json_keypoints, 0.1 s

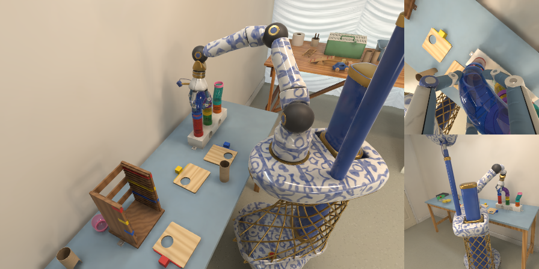R 398 -338 237, 15 20 -97, -46 -85 -25, 44, tips 0 -27 146, 26 16 146, -28 17 146. Base. Camera 478 652 903, -7 -76 -65, -99 14 -5
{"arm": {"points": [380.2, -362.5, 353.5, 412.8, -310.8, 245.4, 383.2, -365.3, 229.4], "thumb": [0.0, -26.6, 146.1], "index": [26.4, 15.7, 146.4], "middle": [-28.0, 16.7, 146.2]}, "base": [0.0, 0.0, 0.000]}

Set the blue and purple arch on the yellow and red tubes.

{"arm": {"points": [380.2, -362.4, 344.2, 409.5, -317.1, 234.3, 386.7, -359.1, 221.9], "thumb": [0.0, -12.5, 141.0], "index": [3.6, 5.6, 136.5], "middle": [-6.1, 5.5, 136.3]}}
